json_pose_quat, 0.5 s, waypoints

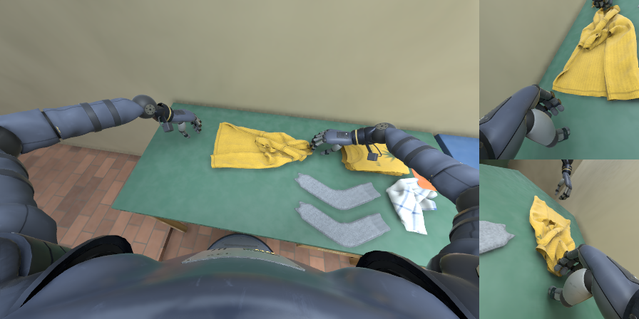R 547 -327 829, 8 25 -97, 29 92 26, 30, tips 15 24 125, 21 69 126, 4 70 126, -13 70 122, -27 72 109. L 575 232 883, 2 -3 -100, -68 73 -4, 30, tips 15 -24 125, 21 -69 125, 4 -69 125, -12 -70 121, -28 -71 110. Base. Head 3 58. Camera 119 3 1415, 53 3 -85, 5 -100 0
{"right": {"position": [0.547, -0.327, 0.829], "rotation": [0.020, 0.150, 0.980, 0.130], "gripper": 0.030, "thumb": [0.015, 0.024, 0.125], "index": [0.021, 0.069, 0.126], "middle": [0.004, 0.070, 0.126], "ring": [-0.013, 0.070, 0.122], "little": [-0.027, 0.072, 0.109]}, "left": {"position": [0.575, 0.232, 0.883], "rotation": [0.005, -0.366, 0.931, -0.018], "gripper": 0.030, "thumb": [0.015, -0.024, 0.125], "index": [0.021, -0.069, 0.125], "middle": [0.004, -0.069, 0.125], "ring": [-0.012, -0.070, 0.121], "little": [-0.028, -0.071, 0.110]}, "base": [0.000, 0.000, 0.000], "head": [0.052, 1.014]}

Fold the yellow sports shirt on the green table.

{"right": {"position": [0.536, -0.368, 0.922], "rotation": [0.017, 0.401, 0.915, 0.042], "thumb": [0.015, 0.025, 0.125], "index": [0.021, 0.069, 0.125], "middle": [0.004, 0.069, 0.126]}, "left": {"position": [0.575, 0.232, 0.884], "thumb": [0.015, -0.025, 0.125], "index": [0.021, -0.070, 0.125], "ring": [-0.012, -0.069, 0.121]}, "head": [0.049, 1.014]}
